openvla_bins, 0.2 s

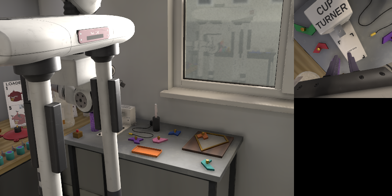R -203 67 1664, 3 96 28, 68 19 -71, 27. Base. Camera 651, -2 -96 -29

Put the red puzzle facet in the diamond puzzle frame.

103 129 156 127 83 116 62 128 128 128
